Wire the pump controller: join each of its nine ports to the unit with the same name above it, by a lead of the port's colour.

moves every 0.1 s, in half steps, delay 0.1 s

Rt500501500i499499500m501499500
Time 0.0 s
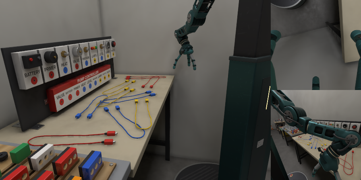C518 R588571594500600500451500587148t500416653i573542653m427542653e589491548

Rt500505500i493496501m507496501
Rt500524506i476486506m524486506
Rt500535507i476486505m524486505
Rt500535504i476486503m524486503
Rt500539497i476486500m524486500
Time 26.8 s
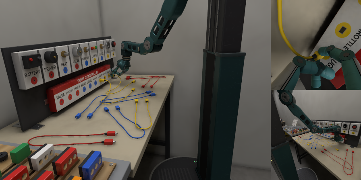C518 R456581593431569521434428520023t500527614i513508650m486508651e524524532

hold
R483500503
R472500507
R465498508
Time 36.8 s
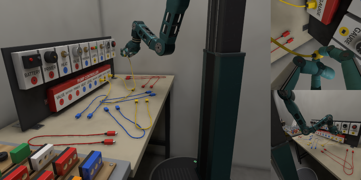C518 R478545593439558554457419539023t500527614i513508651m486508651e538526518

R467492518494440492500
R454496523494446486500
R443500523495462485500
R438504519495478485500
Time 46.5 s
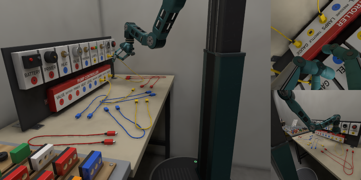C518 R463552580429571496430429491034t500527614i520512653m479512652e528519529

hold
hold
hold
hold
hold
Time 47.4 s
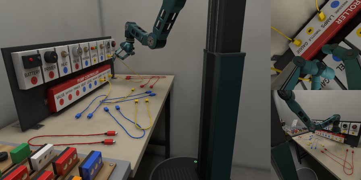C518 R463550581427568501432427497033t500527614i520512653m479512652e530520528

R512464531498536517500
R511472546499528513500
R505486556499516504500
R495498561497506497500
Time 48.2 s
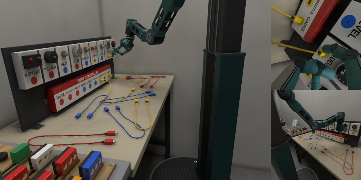C518 R459546598427567516435426517033t500527614i520512653m479512652e523511539

R469506507498500493500
R482502505
R492500503500500497500
Rm501499501
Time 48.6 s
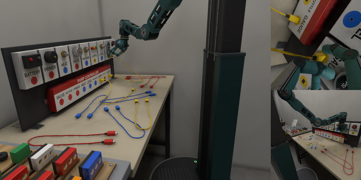C518 R454547600430570516432429518033t500527614i520512653m479512652e519506541

hold
Rm501500500
Ri491495500
Ri482490492m502499499
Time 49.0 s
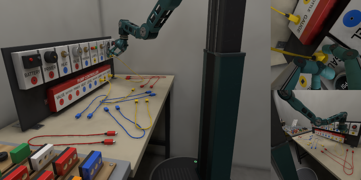C518 R454547600431571516432429518033t500527614i520512653m479512653e519506541

Ri481489490m515491495
Ri482489488m520488489
R501500499i482489486
hold
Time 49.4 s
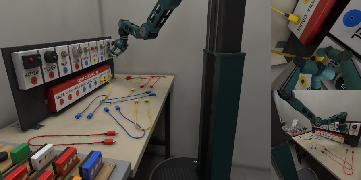C518 R453547600431571516432429518023t500527614i509505649m481511653e519506541

R503500497500500500500
hold
hold
hold
hold
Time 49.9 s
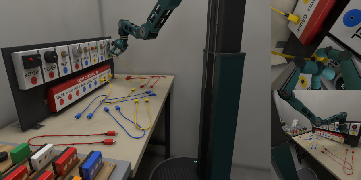C518 R453547600431571516432429518023t500527614i509505649m481511652e519506541

R494500500
R487500502
R482500505
R475500506
hold
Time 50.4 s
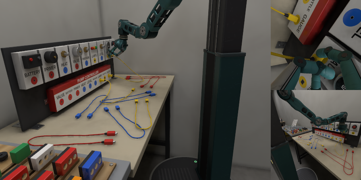C518 R453547600431571516431430519023t500527614i508505648m481511652e518505542

R476498505
hold
hold
hold
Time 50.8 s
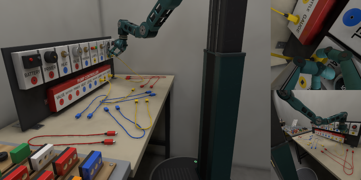C518 R453547600432571516431430519023t500527614i508505647m481511651e518505542

R483500503
R490500502
R497500500
R504500498
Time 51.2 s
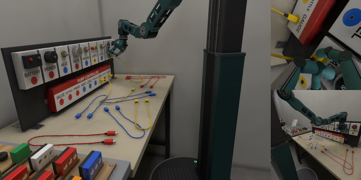C518 R453547600431571516432429518023t500527614i508505648m481511651e518506542

hold
hold
hold
Ri500500498m501500500
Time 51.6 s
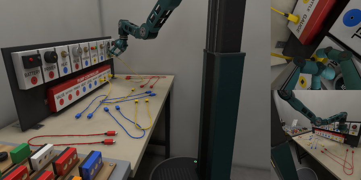C518 R453547600431571516432429518023t500527614i508505648m481511652e519506541

Ri509505499
Ri509505499
Ri509505498
Ri512507500m503498499
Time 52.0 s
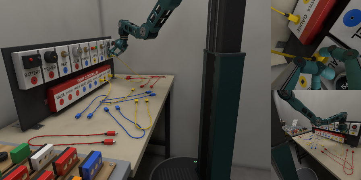C518 R453547600431571516432429518030t500527614i517510646m480512652e519506541

Ri507504501m504498498
Ri503502502m505497498
hold
hold
R517498494502500507500
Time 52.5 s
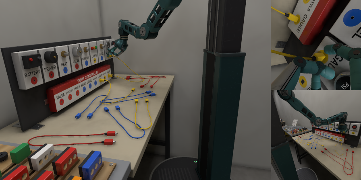C518 R453547600431571516432429518034t500527614i523513648m481511652e519506542

R535498486505500515500
R564496475506500525500
R582492462507498534500m503498499
R579492437508494532500i499499501m501500500
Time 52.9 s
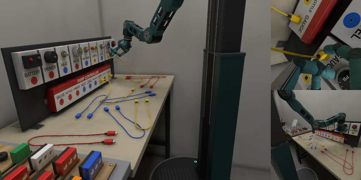C518 R462546597422560518442420515032t500527614i523513648m483510651e532518533

R558494415506492525500i498499503m497502501
R529498399503488514500i498499504m496502502
R509500391500486506500
R498500388500484500500m498501501
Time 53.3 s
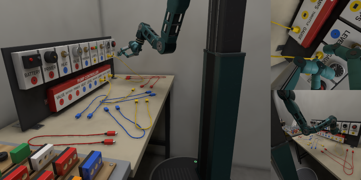C518 R473545578413547514454412509033t500527614i522513651m481511652e543528515

R498500391500484497500
R497500390500484497500
R495502391499482499500
R492504391500480497500
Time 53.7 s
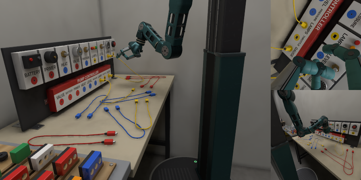C518 R472545554413548505452413503033t500527614i521512652m480512653e548532502

R490508391498476496500
R487512391500472494500
R483516393500468494500
R478520395500464494500
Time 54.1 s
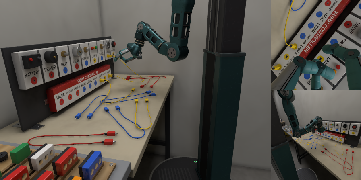C518 R470547530415552489449414494033t500527614i521512652m480512653e552533494

R476522397501462493500
R471526399503458494500
R470530400504454493500
R465532403504452493500
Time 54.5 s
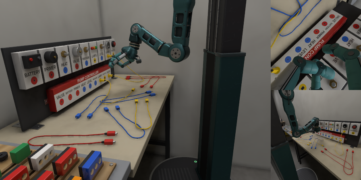C518 R465552507424556466449417478033t500527614i521512652m480512653e551533493

R460534405504448493500
R457538405505446491500
R456540407507444493500
R455542408508444494500
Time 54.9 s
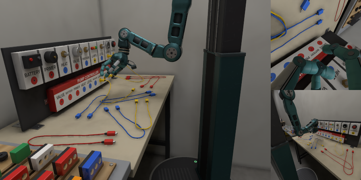C518 R457560486446562443457421456033t500527614i521512652m480512653e539531495

R453540409510444495500
R453542409510444495500
R456544412510448495500
R464548425508456497500
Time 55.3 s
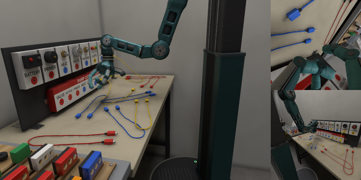C518 R448570466475567431477426437033t500527614i521512652m480512653e521526491

R471546440507466498500
R483540465504480501500
R494530486501492501500
R500518500
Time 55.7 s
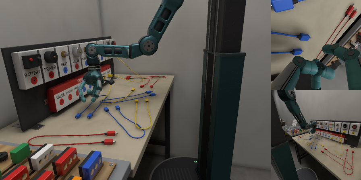C518 R443579455491570430491429430033t500527614i521512652m480512653e512521488

hold
hold
R500500500
R500502500
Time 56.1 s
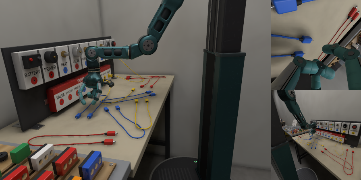C518 R443580455491570430491429430033t500527614i521512652m480512653e512521488

R500508500
R500518500
R501534501
R501546501501502499500
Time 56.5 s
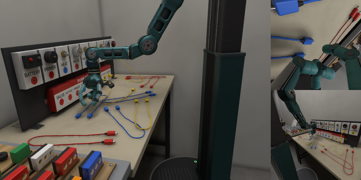C518 R443583455491570430491429430033t500527614i521512652m480512653e512521488

R501548501
R500542500501502501500
R501530501501502501500
R501518501
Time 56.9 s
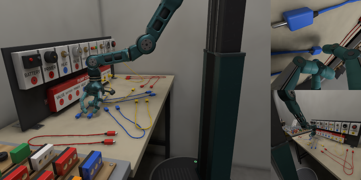C518 R443593455490571430490429430033t500527614i521512652m480512653e510520488

R500508500
hold
hold
hold
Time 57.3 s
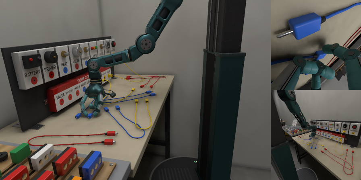C518 R443594455490571430490430430033t500527614i521512652m480512653e510520488

Ri491495501m509495500
Ri483490493m518490492
Ri482490491m519489490
Ri480489488m520489488
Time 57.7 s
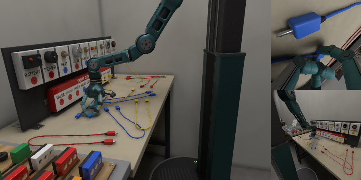C518 R443594455490571430490430430023t500527614i515509652m487508651e510520488

Ri481489487m519489487
Rm519489487
Ri481489488
hold
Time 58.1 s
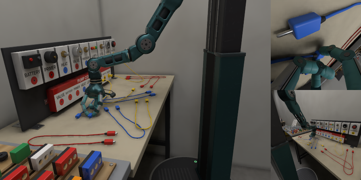C518 R443594455490571430490430430023t500527614i515508651m487507651e510520488

hold
R500486500
R502470504500502500500
R506454522500514500500
R514446546500526500500
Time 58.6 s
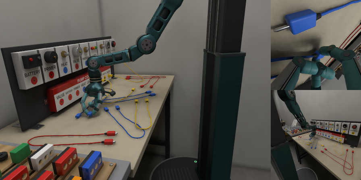C518 R443590456488571431489430430023t500527614i515508651m487507651e514522488

R519456573499542499500
R525474593499554499500
R527488600497560500500
R526494601499560501500
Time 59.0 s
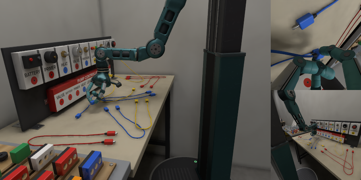C518 R447582473467571438466430437023t500527614i515508651m487507651e528528493

R524496600500560500500
R524496600500562500500
R523496598500562500500
R521496597500560500500
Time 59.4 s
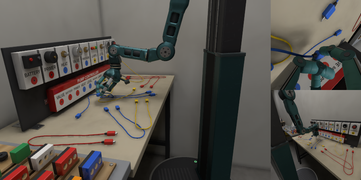C518 R452581495442571459442429459023t500527614i515508651m487507651e540531495

R521496597500560500500
R521494597500562500500
R517494596500560500500
R513496597501560499500
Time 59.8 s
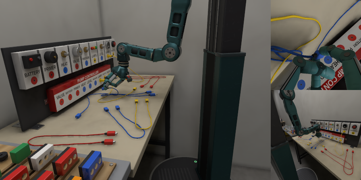C518 R456580517430570488431429489023t500527614i515508651m487507651e545532496

R500500596501558499500
R483502591500552500500
R463504572500538500500
R452506548500522500500
